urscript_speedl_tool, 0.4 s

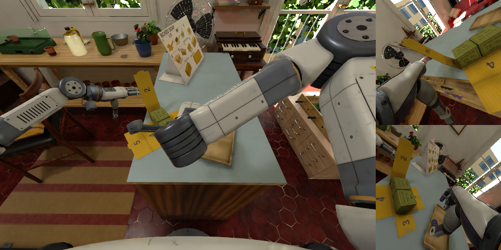R 2 347 305, 6 94 33, 17 -34 93, 36, tips 15 12 112, 15 81 113, 6 44 74, -10 40 66, -21 39 60. L -262 433 482, 19 97 16, -74 25 -62, 96, tips 17 31 114, 26 -143 97, 4 -154 102, -18 -145 98, -38 -121 88. Base. Head 0 49. Camera 1343, 0 75 66, 100 0 0

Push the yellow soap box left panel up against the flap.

speedl(in_tool([0.000, 0.000, 0.000, 0.00, 0.00, 0.00]), a=5) # right
rq_move(159) # right
set_thumb([0.000, 0.000, 0.000]) # right
set_index([0.000, 0.000, 0.000]) # right
set_middle([0.000, 0.000, 0.000]) # right
set_ring([0.000, 0.000, 0.000]) # right
set_little([0.000, 0.000, 0.000]) # right
speedl(in_tool([0.147, 0.003, -0.056, -0.06, -0.01, -0.01]), a=5) # left
rq_move(0) # left
set_thumb([0.000, 0.000, 0.000]) # left
set_index([0.000, 0.000, 0.000]) # left
set_middle([0.000, 0.000, 0.000]) # left
set_ring([0.000, 0.000, 0.000]) # left
set_little([0.000, 0.000, 0.000]) # left
set_base([0.000, 0.000, 0.000])
set_head([0.00, 0.00])
